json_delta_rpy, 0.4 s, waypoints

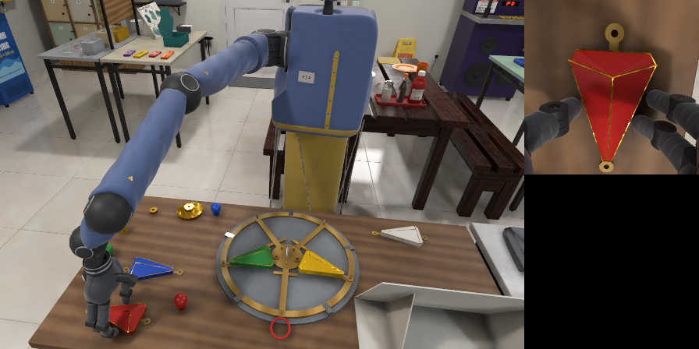R 1063 -399 23, 1 0 -100, 100 5 1, 62, tips 0 -44 177, 15 46 178, -15 34 178. Base. Camera 1482 83 830, -80 -19 -57, -24 97 1

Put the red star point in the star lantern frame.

{"arm": {"position": {"x": -2.1, "y": -0.1, "z": 1.3}, "rotation": {"roll": 0.1, "pitch": 0.0, "yaw": 0.0}, "thumb": {"thumb_x": 0.0, "thumb_y": -0.1, "thumb_z": -0.1}, "index": {"index_x": 0.0, "index_y": -0.2, "index_z": 0.0}, "middle": {"middle_x": 0.0, "middle_y": 0.0, "middle_z": 0.3}}}
